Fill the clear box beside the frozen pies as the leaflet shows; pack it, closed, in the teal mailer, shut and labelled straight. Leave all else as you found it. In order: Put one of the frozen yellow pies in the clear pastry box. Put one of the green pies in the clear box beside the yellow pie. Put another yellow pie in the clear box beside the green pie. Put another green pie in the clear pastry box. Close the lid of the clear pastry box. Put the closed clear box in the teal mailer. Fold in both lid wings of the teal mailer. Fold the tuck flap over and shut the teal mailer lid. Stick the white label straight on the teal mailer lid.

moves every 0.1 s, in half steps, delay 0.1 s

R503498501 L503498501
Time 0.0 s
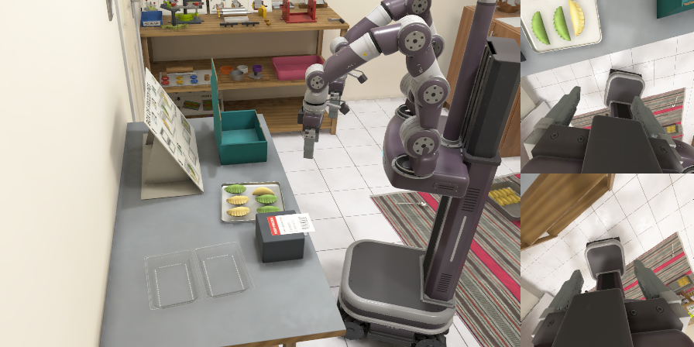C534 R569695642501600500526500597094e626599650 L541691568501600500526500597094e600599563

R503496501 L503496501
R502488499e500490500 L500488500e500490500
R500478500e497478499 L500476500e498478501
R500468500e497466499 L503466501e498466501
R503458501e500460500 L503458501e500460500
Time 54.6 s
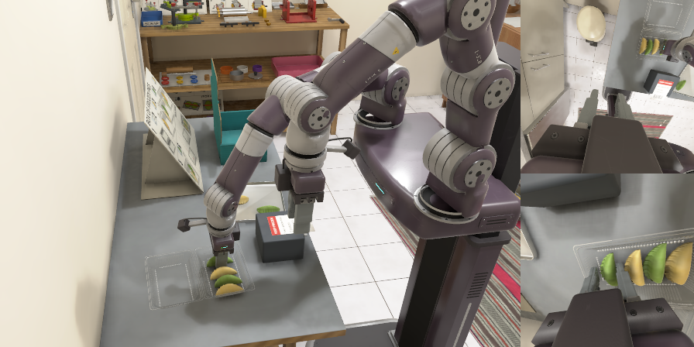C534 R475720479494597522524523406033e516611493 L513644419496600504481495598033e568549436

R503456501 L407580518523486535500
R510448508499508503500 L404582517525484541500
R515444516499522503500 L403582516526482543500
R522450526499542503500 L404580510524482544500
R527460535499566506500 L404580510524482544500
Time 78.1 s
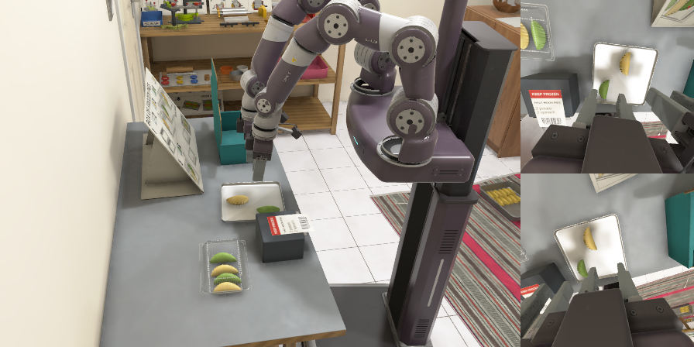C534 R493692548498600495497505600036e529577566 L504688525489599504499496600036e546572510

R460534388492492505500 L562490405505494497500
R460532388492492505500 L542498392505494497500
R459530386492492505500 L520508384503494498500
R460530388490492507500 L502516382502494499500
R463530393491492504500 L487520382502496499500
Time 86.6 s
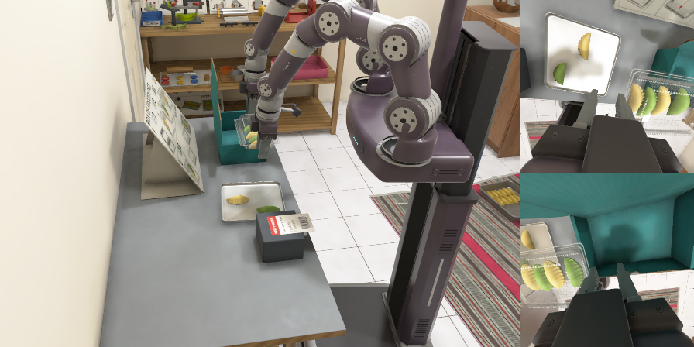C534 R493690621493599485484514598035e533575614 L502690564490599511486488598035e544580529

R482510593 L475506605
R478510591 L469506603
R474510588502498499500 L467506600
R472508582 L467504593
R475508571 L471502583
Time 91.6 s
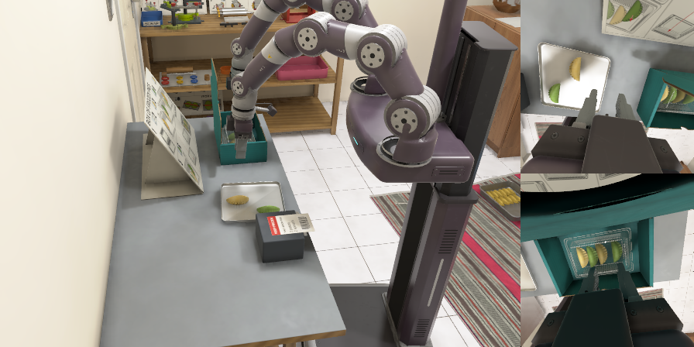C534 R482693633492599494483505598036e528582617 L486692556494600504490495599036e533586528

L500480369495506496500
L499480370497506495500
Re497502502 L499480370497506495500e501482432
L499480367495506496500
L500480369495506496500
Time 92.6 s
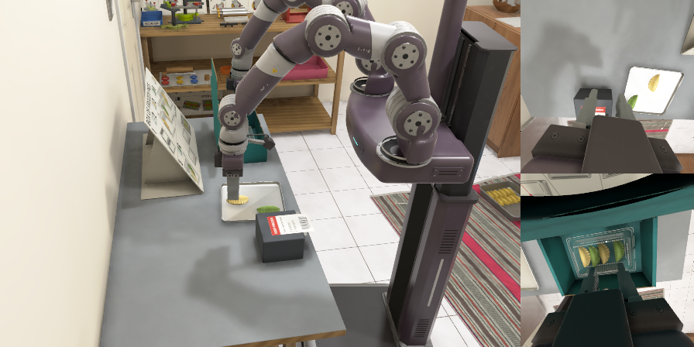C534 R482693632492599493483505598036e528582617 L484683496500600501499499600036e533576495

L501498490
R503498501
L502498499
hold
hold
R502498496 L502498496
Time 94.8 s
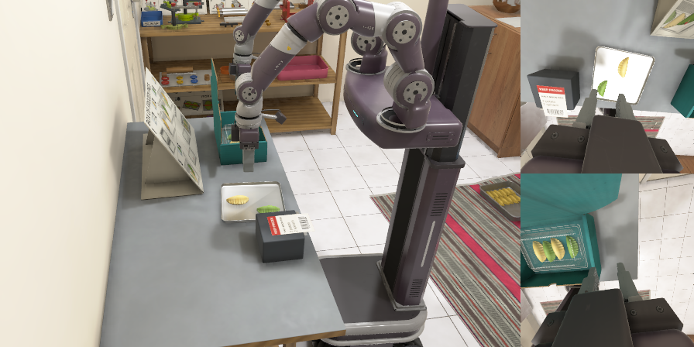C534 R482693673493599493476505597036e529582662 L494683537500600500492500600036e543576540

B489432514
B489434514
B490438513
B491442512
B491447511
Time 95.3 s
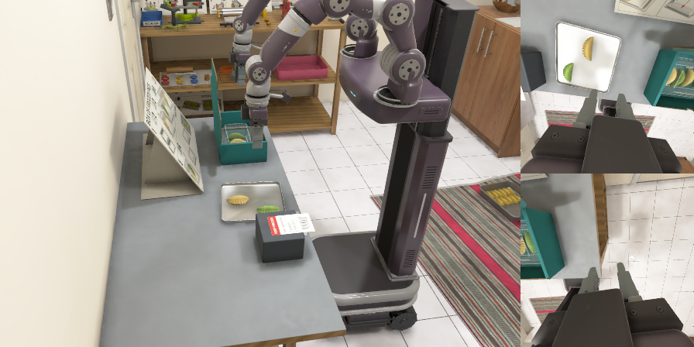C534 R481693703493599492471506595036e528582693 L499683567500600500487500599036e548576572

B492454509
B494461508
B495469506
B496478504
B498488503
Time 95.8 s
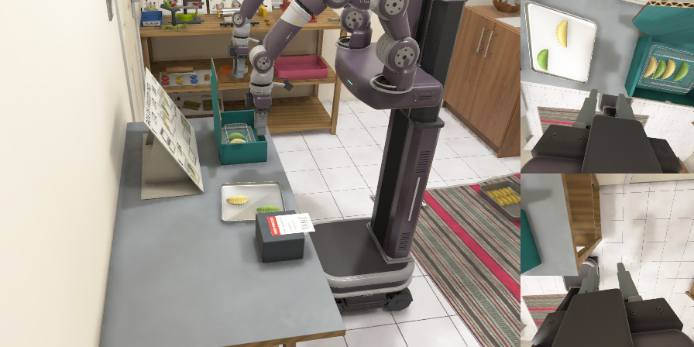C534 R479693719493599492468506595036e527582711 L501683584500600500484500599036e551576591

hold
hold
hold
hold
hold
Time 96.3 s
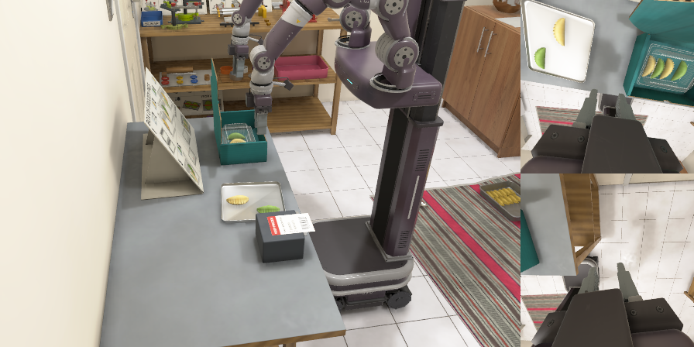C534 R479693719493599492468505595036e527582711 L502683584500600500484500599036e551576592

R505494482500502500500
R509488456502504499500
R515480424505508497500
R522474398504512495500
R525470384506514494500 L502498496
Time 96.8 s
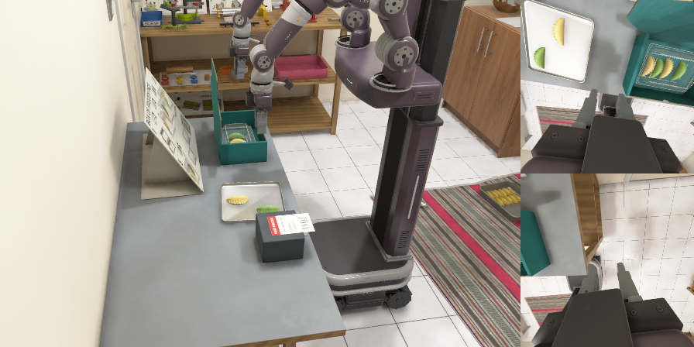C534 R482689704495600495474503596036e528577701 L502683584500600500484500599036e551576592

R525470381506514494500
R520468391503512501500 L502492499498500508500
R514466408498510511500 L497484499498500518500
R506460439494506530500 L494474499495502532500
R495456467490502547500 L489464498491500549500
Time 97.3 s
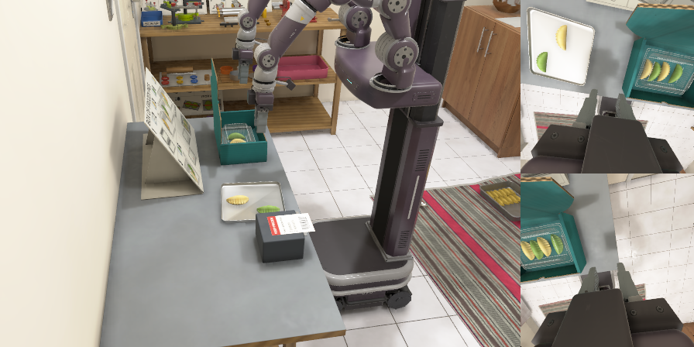C534 R485681678486599498484499599036e536569686 L500680583487599498484500599036e556572592

R487454487489500557500 L486456500490500559500
R480456494487500561500 L481456500490500561500
R478458495487500561500 L479458497489500560500
R481460493489500557500 L479462497489500557500e524494504
R486468497493500545500 L484470498493500545500
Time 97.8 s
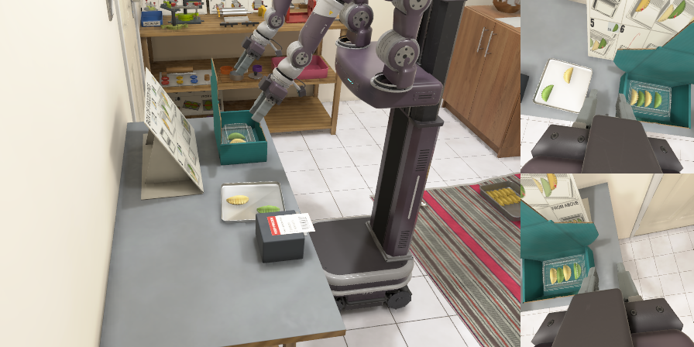C534 R480669676436577489484500599036e548563687 L495669582437577490484500599036e570567595

R492478498495500529500 L492478498495500529500
R497490499497500514500 L497488499497500514500
R501496502499500506500 L501496502499500506500
L503498501
hold
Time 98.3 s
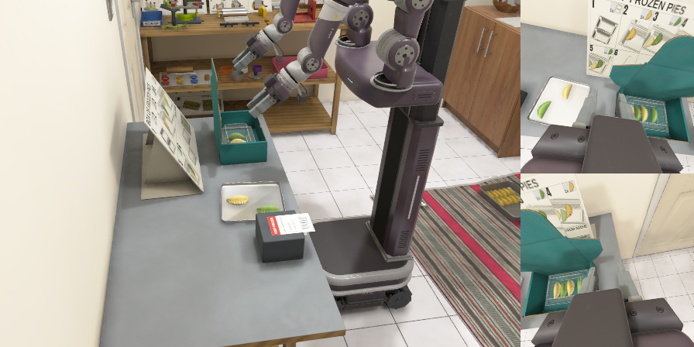C534 R479667676426567488484500599036e548564687 L494666582427567488484500599036e571567595

R500498500500498500500 L500498500500502500500
R492500498502490499500e500500500 L492500498499510498500e483498489
R482500498502480499500 L482500495499522498500
R470500494502460499500 L473502491499540498500
R464502492503442498500 L466502491496556498500
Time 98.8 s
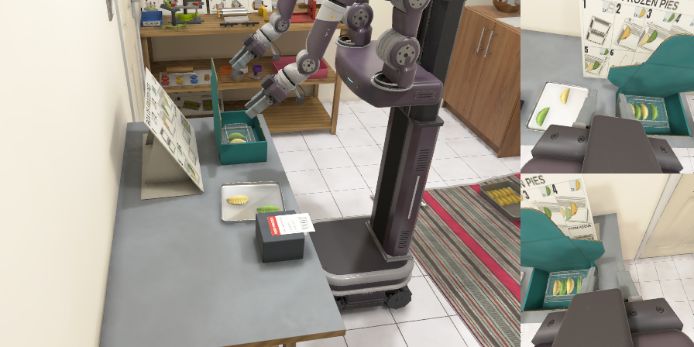C534 R474667675430567476467499595036e545565691 L490667581426567500501501600036e566567590

R462504493505432497500 L466504491495568496500
R465504494505426497500 L468504492497574495500
R468504495505422497500 L470506491497576495500
R471504495505420497500 L473504489497578495500
R473506499505420497500 L476504489497580495500
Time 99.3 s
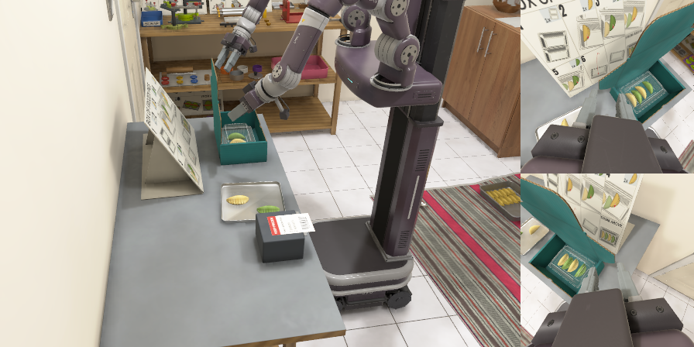C534 R463668672467571438411498545036e529572702 L479668579449571548570502571036e552573573

R472506501505422497500 L477506486497578495500
R471506502505426497500 L476506485495574496500
R471506502505432497500 L477504484495566496500
R478504503503450498500 L481504486498548497500
R484502501502470499500 L486502490499530498500
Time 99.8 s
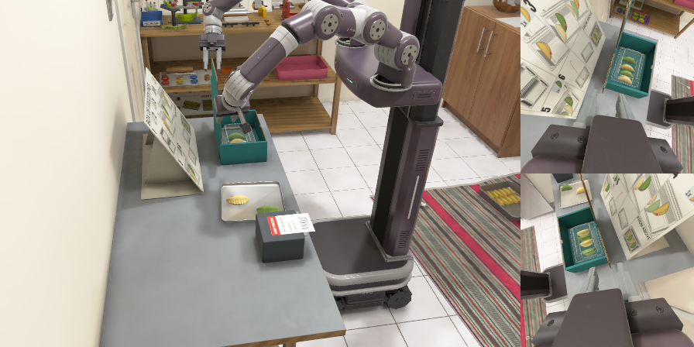C534 R456670673507574433401501490036e513596704 L473670575485574565597500524036e537594565

R493498500501484502500 L493498497498516501500
hold
L502498503501500502500
hold
R502500499
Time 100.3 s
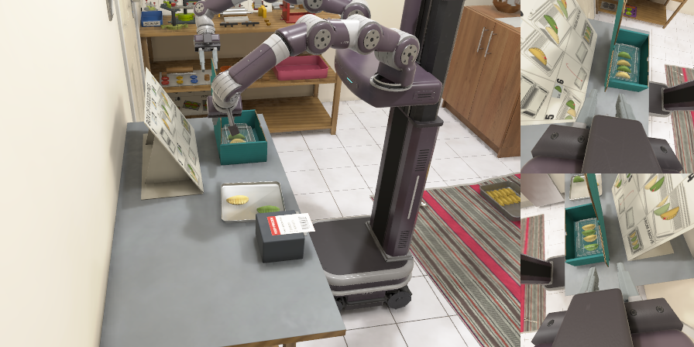C534 R455670674512575435401500483036e512601704 L472670575489574566599500516036e535599565

R503504493 L500504507
R504510488 L500510512
R506518480498502501500 L500518519
R509526473 L498528525
R508530471 L497532528
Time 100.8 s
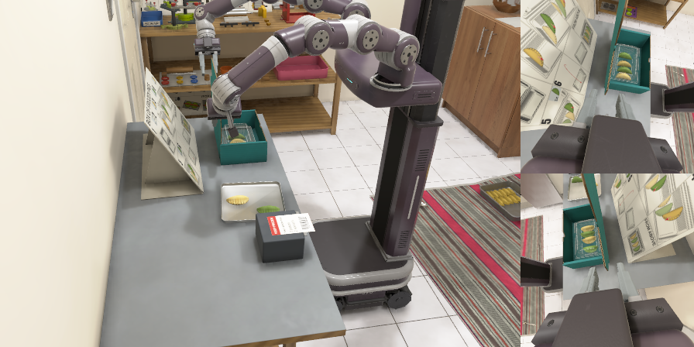C534 R455674669511574434401500484036e511602702 L471674578489574566599500517036e534601567

R506530472 L497530528501500502500
R506522477498500501500 L496522524
R506514484 L499516517
R505506492
R503502498
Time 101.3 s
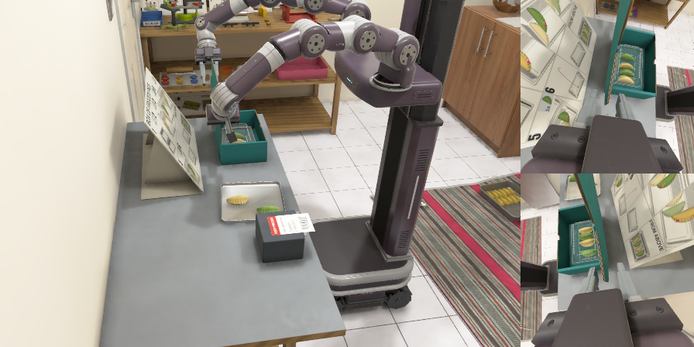C534 R456680664511574433401500484036e511604699 L470680584489574566599500517036e533603569

L503498501
hold
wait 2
R503498501500500500464 L503498501500500500464
hold
hold
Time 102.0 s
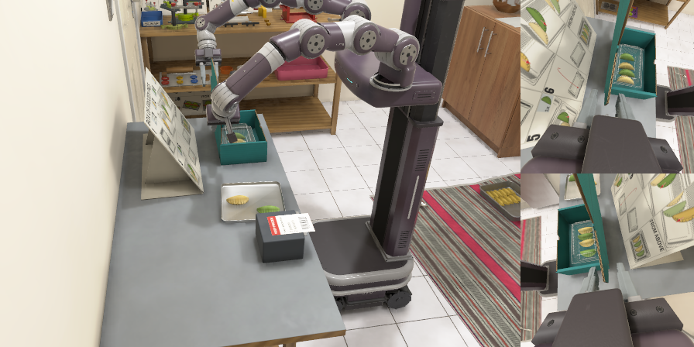C534 R456680664511574433401500484006e511604699 L470680584489574566599500517006e533604569

hold
hold
hold
R504498499500504500500 L504498502500496500500
R509496499500514500500 L508498502500486500500
R513496498500526500500 L513498506500474500500
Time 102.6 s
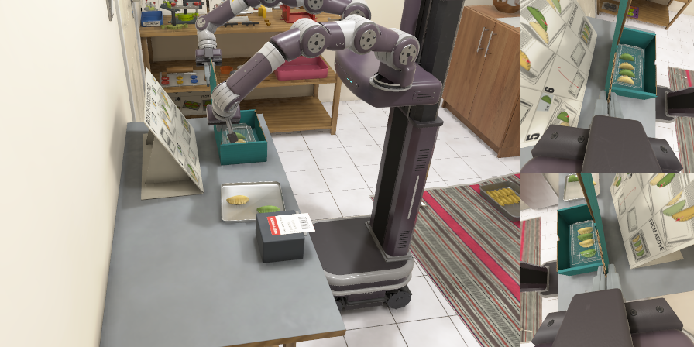C534 R456680664508574433401500488006e511602699 L471680584485574566598500521006e534601569

R521496499498540501500 L518498510501460502500
R526496495498550501500 L523496514501450502500
R529496493500554500500 L525496517500446500500
R530498490502554499500 L522498519499446498500
R526498488502554499500 L520500520502446499500
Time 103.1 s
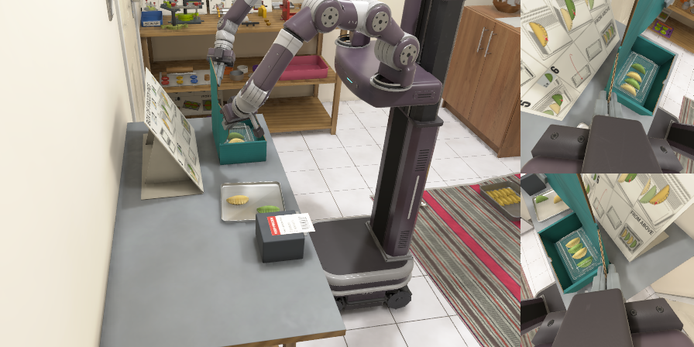C534 R462680663476573436406499534006e520584698 L476680586457574553578501563006e542584573

R525498486499554498500 L519498521502446499500
R525498484499556498500 L517498522500444500500
R524498482500556500500 L515498526500444500500
R523498480500554500500 L515498526500444500500
R522500479498554501500 L512498526500444500500
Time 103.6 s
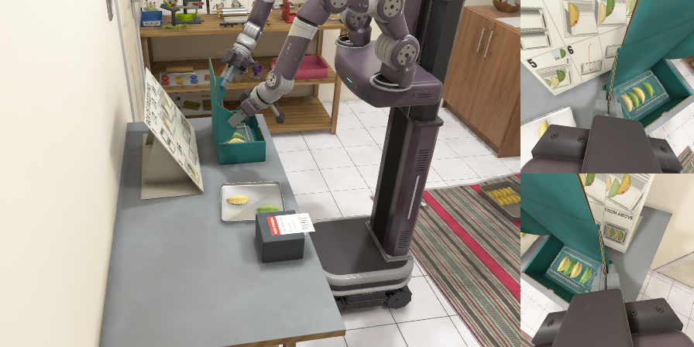C534 R468680659446574460440500580006e531576688 L480680592436574521530500595006e550577586

R518500476498556504500 L509498528499446503500
R518500476498554504500 L507500529502446506500
R520502475495552508500 L509502528501448509500
R522506479494546513500 L513506527500452514500
R525514484492538524500 L518514524500460526500
